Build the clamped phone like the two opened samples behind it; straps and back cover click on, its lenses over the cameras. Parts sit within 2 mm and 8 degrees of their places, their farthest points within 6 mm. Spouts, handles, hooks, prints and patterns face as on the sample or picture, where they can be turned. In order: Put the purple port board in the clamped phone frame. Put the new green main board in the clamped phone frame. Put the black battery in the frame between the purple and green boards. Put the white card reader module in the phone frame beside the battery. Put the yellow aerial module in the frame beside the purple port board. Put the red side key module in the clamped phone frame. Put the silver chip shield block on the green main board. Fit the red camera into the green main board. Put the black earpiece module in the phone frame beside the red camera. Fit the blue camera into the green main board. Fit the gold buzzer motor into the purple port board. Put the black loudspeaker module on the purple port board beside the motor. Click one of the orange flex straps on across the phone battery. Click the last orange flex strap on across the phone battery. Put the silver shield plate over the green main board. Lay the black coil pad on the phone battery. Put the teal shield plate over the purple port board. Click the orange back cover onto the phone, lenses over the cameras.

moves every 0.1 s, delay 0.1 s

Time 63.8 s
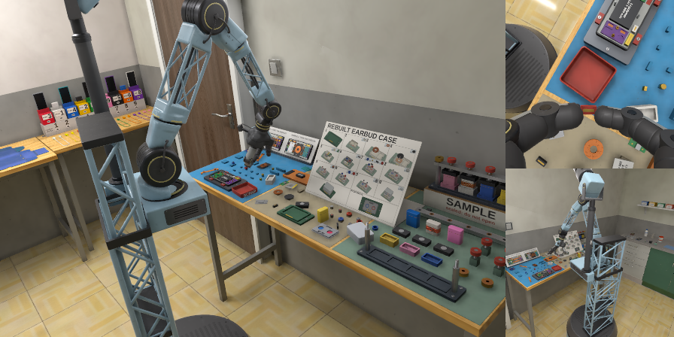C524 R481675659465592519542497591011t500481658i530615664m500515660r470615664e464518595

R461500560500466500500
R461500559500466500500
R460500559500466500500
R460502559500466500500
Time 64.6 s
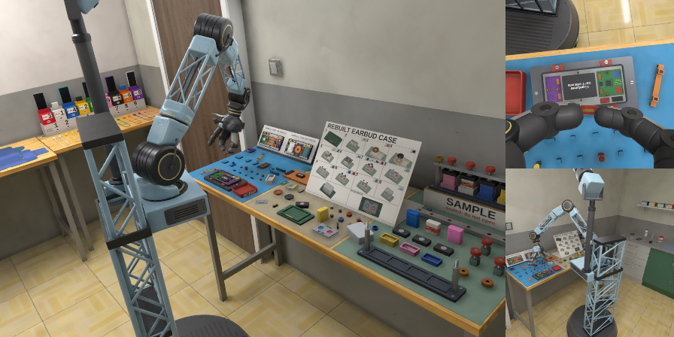C524 R447678707466592479446500584011t500481658i530615664m500515660r470615664e463537635

R494533508500495500500
R499534501
R501534499
R500533499
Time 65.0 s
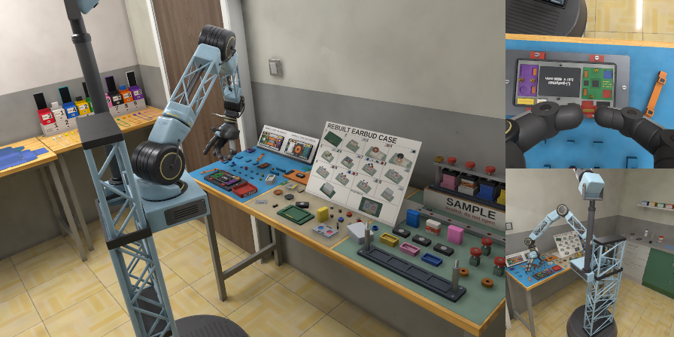C524 R443691712469591474437501577011t500481658i530615664m500515660r470615664e464547646

R500529499
R500520500
R500511500
hold
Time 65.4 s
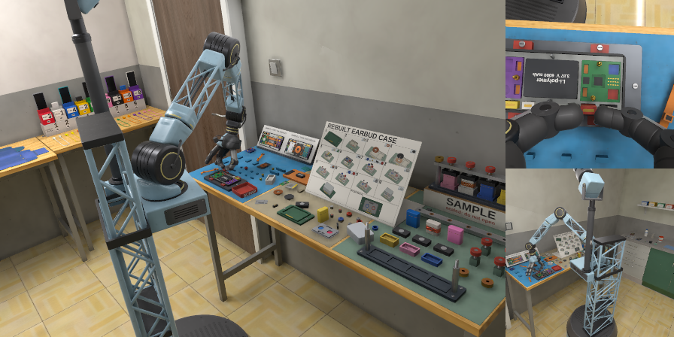C524 R444702712469591474437500578011t500481658i530615664m500515660r470615664e467554651

hold
hold
hold
R500502499501500499500
